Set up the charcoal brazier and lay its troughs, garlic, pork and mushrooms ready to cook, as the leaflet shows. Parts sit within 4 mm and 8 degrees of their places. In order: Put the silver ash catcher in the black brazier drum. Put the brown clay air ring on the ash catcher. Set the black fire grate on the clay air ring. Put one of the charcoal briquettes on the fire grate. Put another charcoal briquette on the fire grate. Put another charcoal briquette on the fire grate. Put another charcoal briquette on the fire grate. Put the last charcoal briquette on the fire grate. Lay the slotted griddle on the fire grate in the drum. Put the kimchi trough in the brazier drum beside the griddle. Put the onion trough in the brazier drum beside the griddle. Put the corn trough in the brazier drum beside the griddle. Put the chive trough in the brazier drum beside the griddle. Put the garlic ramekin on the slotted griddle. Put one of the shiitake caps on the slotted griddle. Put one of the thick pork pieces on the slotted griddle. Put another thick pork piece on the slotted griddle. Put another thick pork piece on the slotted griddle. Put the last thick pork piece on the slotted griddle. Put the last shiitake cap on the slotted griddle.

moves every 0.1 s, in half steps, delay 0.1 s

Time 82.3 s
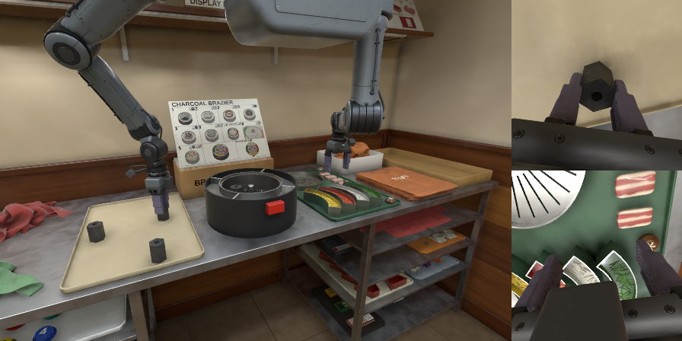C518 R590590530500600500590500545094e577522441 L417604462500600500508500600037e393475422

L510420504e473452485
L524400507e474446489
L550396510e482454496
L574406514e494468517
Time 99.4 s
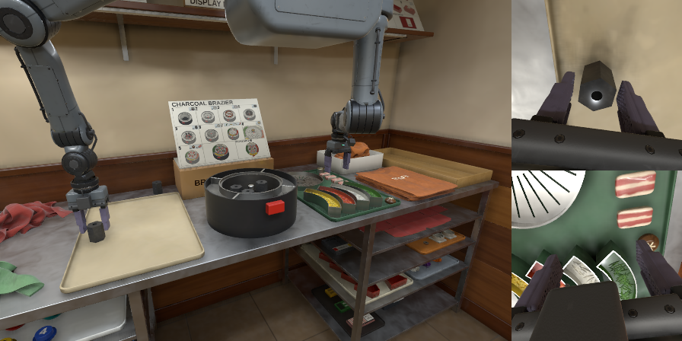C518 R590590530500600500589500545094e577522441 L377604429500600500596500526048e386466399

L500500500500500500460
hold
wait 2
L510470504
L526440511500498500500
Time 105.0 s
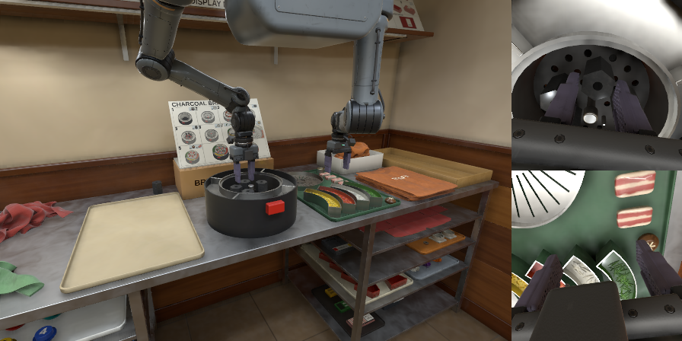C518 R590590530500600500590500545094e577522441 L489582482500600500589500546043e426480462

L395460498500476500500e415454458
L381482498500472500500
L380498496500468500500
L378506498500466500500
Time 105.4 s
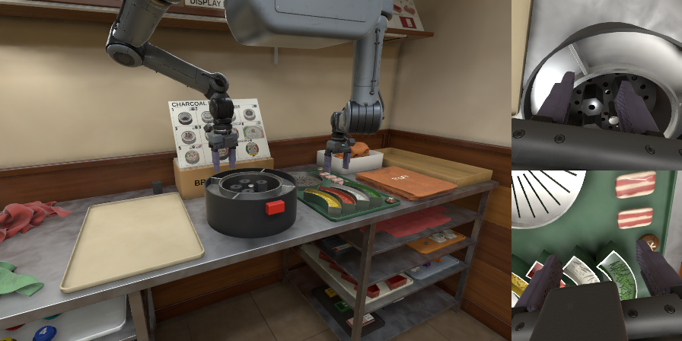C518 R589590530500600500589500545094e577522441 L468573482500600500580500560053e408471453

L380512499500464500500
L378518498500462500500
L381522498500462500500
L381522498500462500500
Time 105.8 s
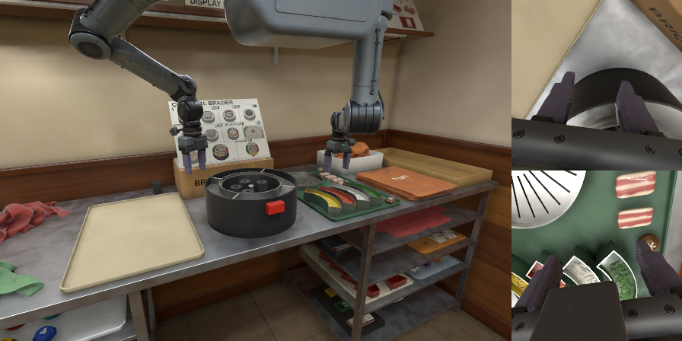C518 R590590530500600500589500545094e577522441 L438576481500600500557500582053e394467434

L381524498500462500500e479490459
L381524498500462500500e484492468
L380524499500462500500e490498473
L381524498500464500500e494502480
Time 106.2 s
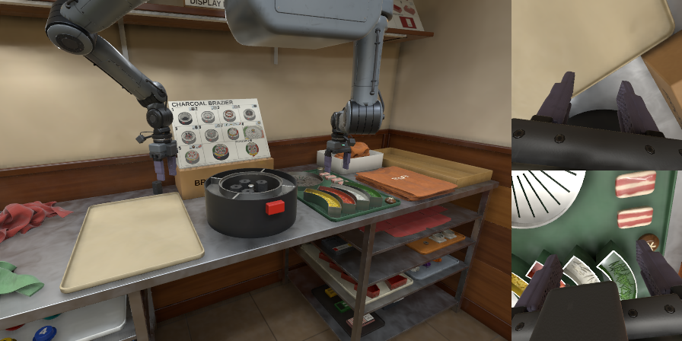C518 R590590530500600500590500545094e577522441 L411581481500600500531500595053e390465426

L384522498501468501500
L390522498501472501500
L401522498500476500500
L415518500500482500500
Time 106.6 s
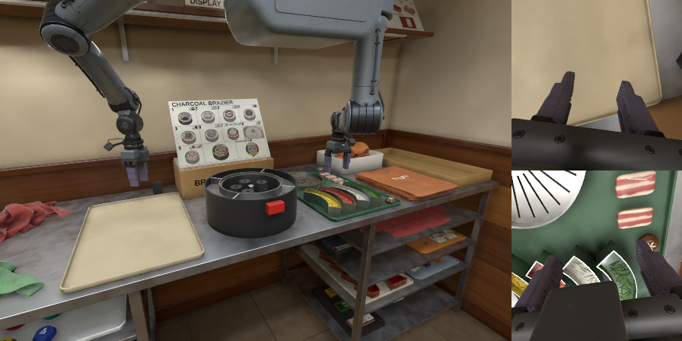C518 R589590530500600500589500545094e577522441 L386586480501600500507500600053e391468425

L431514499500488500500
L445510499500490503500
L463506500500494503500
L479504502500498500500
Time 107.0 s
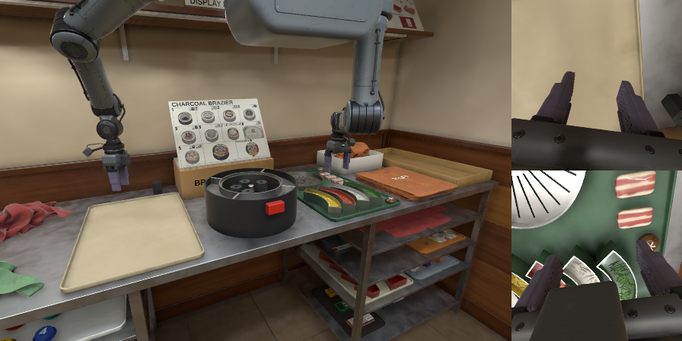C518 R590590530500600500590500545094e577522441 L373589480500600500498500600053e393470428

L489502500
hold
hold
hold
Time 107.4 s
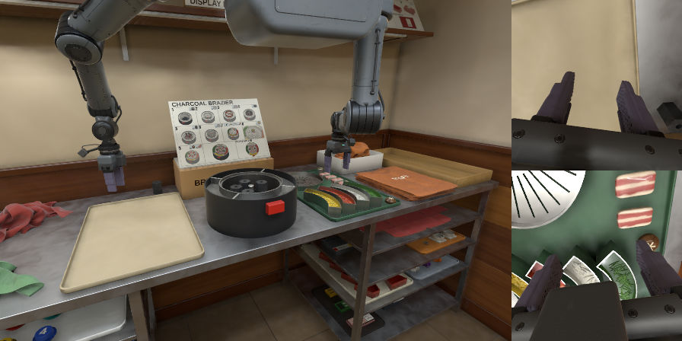C518 R590590530500600500589500545094e577522441 L370590480501600500497500600053e394471430

B500501495
B501503483
B502505466
B503506450
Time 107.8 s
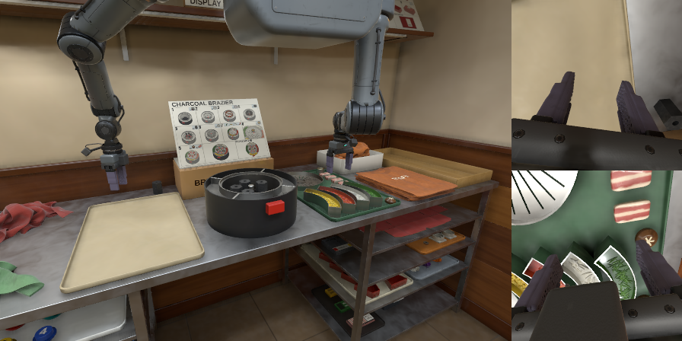C518 R594591526500600500592500540094e577522438 L372589488500600500502500600053e393471436

B504508441
B504508438
B503508442
B503506451
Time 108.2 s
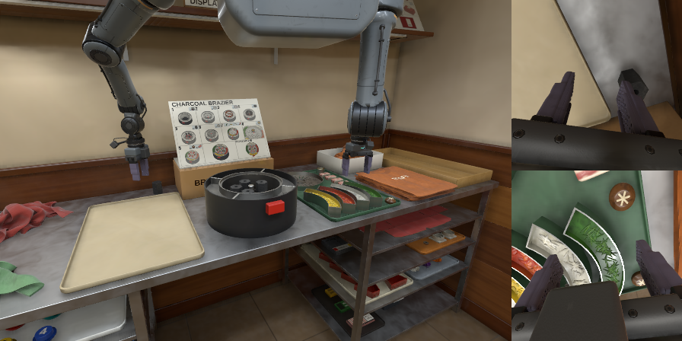C518 R607590514500600500597500524094e576522431 L382589513500600500519500598053e395471455

B502505465
B501502483
hold
hold
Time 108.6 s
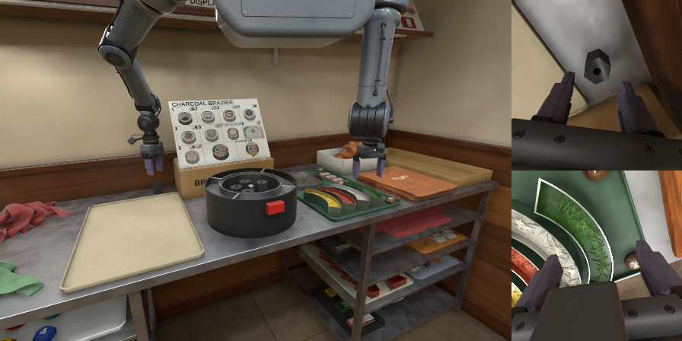C518 R614590506500600500599500516094e575522425 L389589525500600500527500596053e397471469

hold
hold
hold
L501540503500496500500
L502578505500492500500
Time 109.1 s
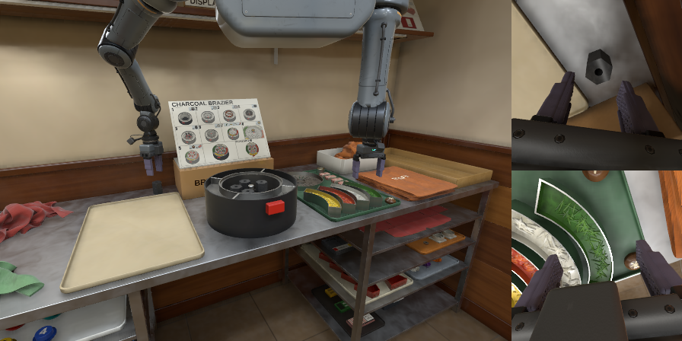C518 R614590506500600500599500516094e575522425 L389590525500600500527500596053e400473470

L506578501
L502552501
L497524501
L499508502
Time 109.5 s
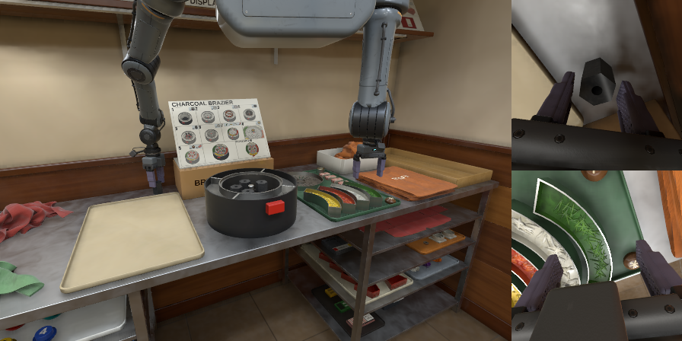C518 R614590506500600500599500516094e576522425 L390604525501600500524500597053e412483475

hold
L500500500500498500460
L500500500500498500460
L500500500500500500460
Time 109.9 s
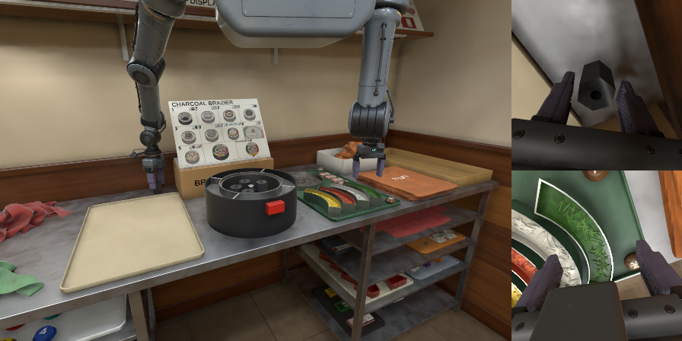C518 R614590506500600500599500516094e575522425 L389605525501600500523500597053e414485475

hold
L498500499500500500460
L498500499500500500490
L500500500500500500490
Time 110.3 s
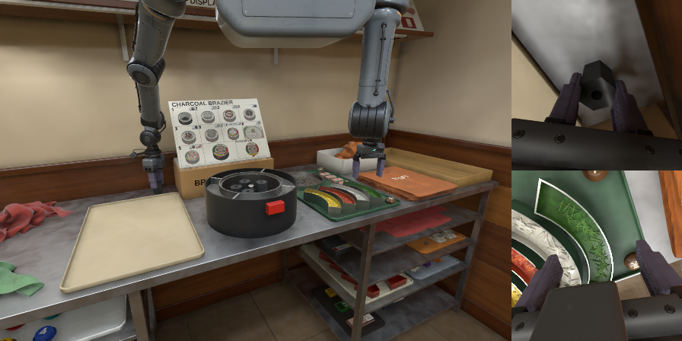C518 R614590506500600500599500516094e575522425 L389605525501600500523500597037e414485475

L500500500500500500490
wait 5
L506482485500502500500
L512460472500504500500
L509448469500506500500
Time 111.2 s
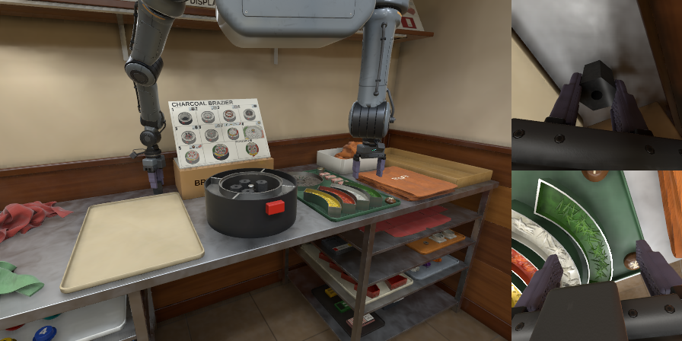C518 R614590506500600500599500516094e575522425 L390604524500600500524500597037e409482473

L525448457500508500500
L537446438500510500500
L543442425501512498500
L554442418499516497500
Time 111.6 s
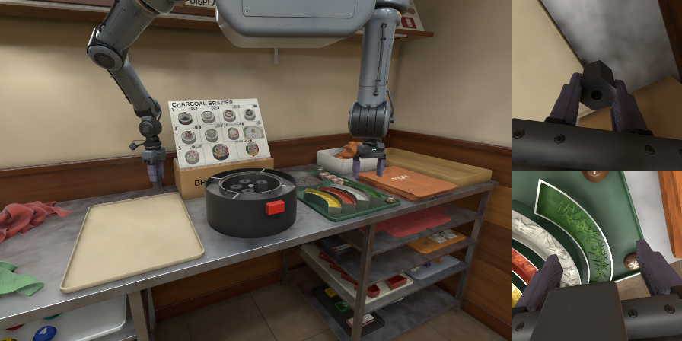C518 R614590506500600500599500516094e575522425 L395592514499600500530500596037e391471460

L569444414498518499500
L579446417498520499500
L582448423498522499500
L590452431498522499500
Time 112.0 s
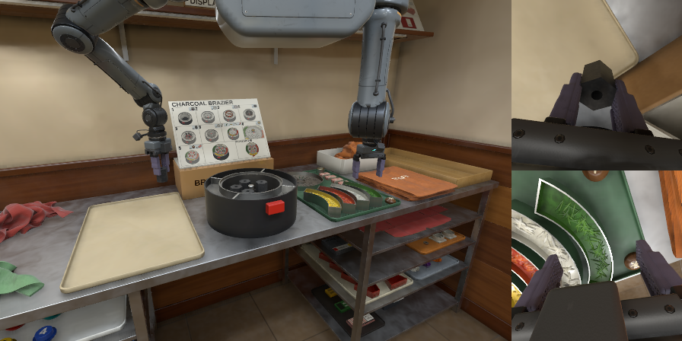C518 R614590506500600500599500516094e575522425 L412578493500600500544500590037e380461444

L597454435498522499500
L601456440498524499500
L604458448500524500500e510506528
L608462452500522500500e522516550
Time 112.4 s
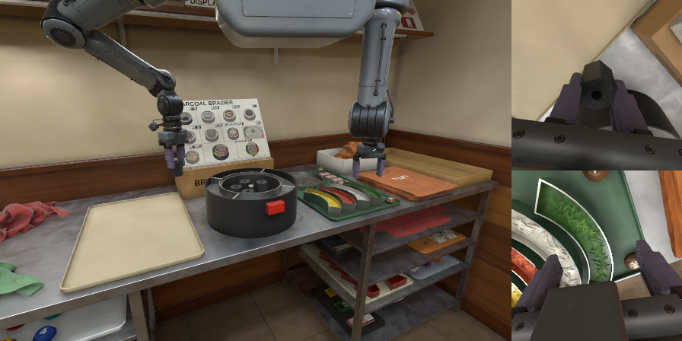C518 R614590506500600500599500516094e575522425 L430569480500600500557500582037e379460443

L612468459498522499500e537528568
L616474463498524499500
L619478469500524500500e575538607
L622484473500522500500e604516635
